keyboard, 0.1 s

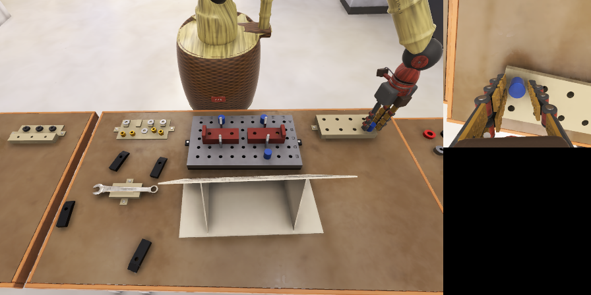R 519 656 566, 1 100 0, -97 0 -24, 35. Base. Camera 709, -3 81 59, 100 4 0

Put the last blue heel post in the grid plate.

> a1 x16
